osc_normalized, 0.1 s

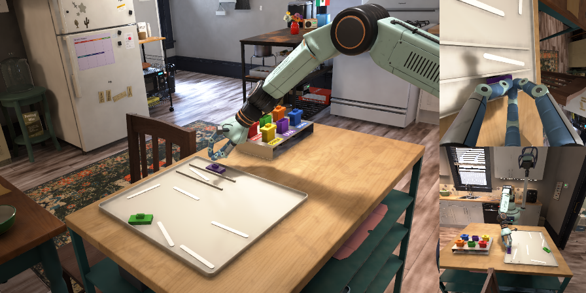R 749 52 62, 54 34 -77, 78 -53 32, 0, tips 0 -8 148, 6 4 148, -7 4 148. Base. Camera -38 828 574, 64 -65 -40, -73 -68 -6

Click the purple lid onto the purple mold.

[-0.001, -0.001, -0.045, 0.013, -0.005, -0.013, 0.99, 0.000, 0.000, 0.000, 0.000, 0.000, 0.000, 0.000, 0.000, 0.000, 0.000, 0.000, 0.000]
